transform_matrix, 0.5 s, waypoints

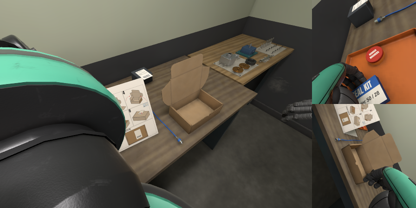R 588 -98 247, 29 16 -94, -29 95 8, 88, tips 15 -4 124, 21 98 126, 4 98 125, -12 99 122, -28 99 105. L 170 756 24, -1 0 -100, -96 -29 0, 57, tips 15 -12 124, 21 -84 126, 4 -83 125, -13 -84 122, -27 -83 109. Base. Head 46 46. Camera 60 58 613, 48 50 -72, 72 -70 -1
right matrix: -0.911 -0.289 0.293 0.588 -0.250 0.954 0.165 -0.098 -0.327 0.077 -0.942 0.247; gripper: 0.088; thumb: 0.015 -0.004 0.124; index: 0.021 0.098 0.126; middle: 0.004 0.098 0.125; ring: -0.012 0.099 0.122; little: -0.028 0.099 0.105
left matrix: 0.288 -0.958 -0.006 0.170 -0.958 -0.288 0.005 0.756 -0.006 0.004 -1.000 0.024; gripper: 0.057; thumb: 0.015 -0.012 0.124; index: 0.021 -0.084 0.126; middle: 0.004 -0.083 0.125; ring: -0.013 -0.084 0.122; little: -0.027 -0.083 0.109
base: 0.000 0.000 0.000
head: 0.800 0.799

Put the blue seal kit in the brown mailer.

right matrix: -0.914 -0.284 0.290 0.588 -0.245 0.955 0.164 -0.099 -0.323 0.079 -0.943 0.247; thumb: 0.015 -0.005 0.124; middle: 0.004 0.099 0.125; little: -0.028 0.098 0.106
left gripper: 0.040; thumb: 0.015 -0.017 0.124; index: 0.021 -0.079 0.125; middle: 0.004 -0.080 0.125; ring: -0.013 -0.079 0.122; little: -0.027 -0.078 0.109
base: 0.001 0.001 0.000
